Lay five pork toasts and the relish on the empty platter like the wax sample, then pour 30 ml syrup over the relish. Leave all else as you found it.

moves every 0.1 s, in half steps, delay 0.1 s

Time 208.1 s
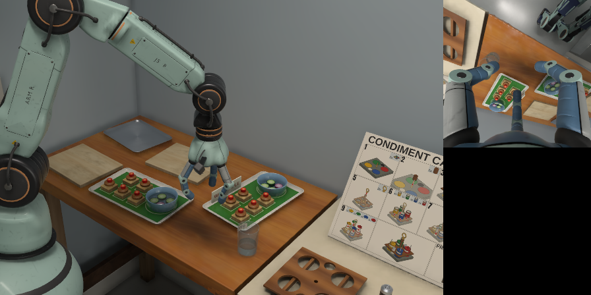C528 R497667503500600500426500567069t500458646i536521647m464521646e423558500

hold
hold
hold
hold
hold
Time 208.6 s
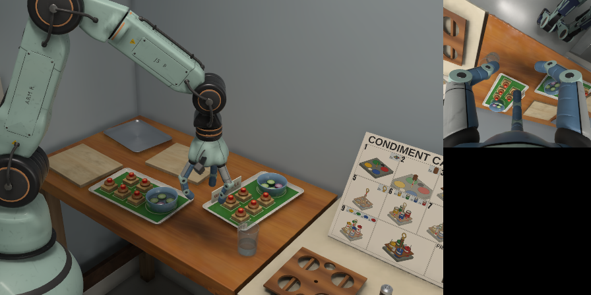C528 R497667503500600500426500567069t500458646i536521647m464521646e423558500

done
